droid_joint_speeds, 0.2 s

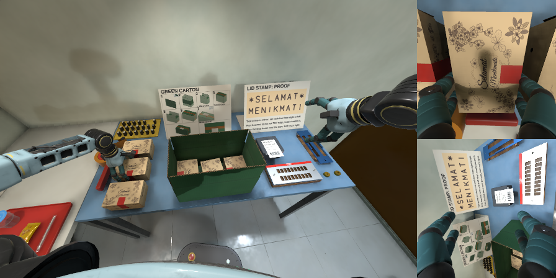R joints 109 83 -93 129 74 -71 -134, 497 -299 372, 64 4 -77, -76 -4 -64, 104, tips 18 -60 131, 19 60 131, -19 60 131, -19 -60 131. L joints 66 75 -94 89 84 -63 29, 429 445 61, 0 0 -100, -97 -23 0, 93, tips 18 54 132, 19 -55 132, -19 -55 132, -19 55 133. Torso joints 773. Base. Head 6 49. Camera 130 7 671, 66 6 -75, 10 -100 0

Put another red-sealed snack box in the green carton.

[0.00, 0.01, 0.00, 0.00, 0.00, 0.00, 0.00, 0.07, 0.000, 0.000, 0.000, 0.000, 0.000, 0.000, 0.000, 0.000, 0.000, 0.000, 0.000, 0.000, 0.11, 0.13, 0.07, 0.17, 0.01, -0.18, 0.03, 0.30, 0.000, 0.000, 0.000, 0.000, 0.000, 0.000, 0.000, 0.000, 0.000, 0.000, 0.000, 0.000, 0.000, 0.000, 0.000, 0.00, 0.00, 0.00]
